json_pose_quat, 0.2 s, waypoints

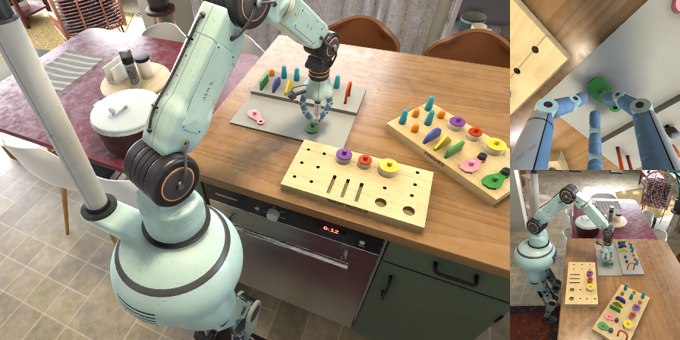R 511 -162 983, -1 0 -100, 93 38 -1, 26, tips 0 -21 147, 18 10 147, -18 11 146. Base. Camera -344 -430 1690, 59 35 -73, 45 -89 -6
{"arm": {"position": [0.511, -0.162, 0.983], "rotation": [0.002, -0.558, -0.830, 0.003], "gripper": 0.026, "thumb": [0.000, -0.021, 0.147], "index": [0.018, 0.010, 0.147], "middle": [-0.018, 0.011, 0.146]}, "base": [0.000, 0.000, 0.000]}

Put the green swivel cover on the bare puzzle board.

{"arm": {"position": [0.519, -0.154, 0.975], "rotation": [0.000, -0.558, -0.830, 0.000], "index": [0.019, 0.010, 0.147], "middle": [-0.018, 0.010, 0.147]}}
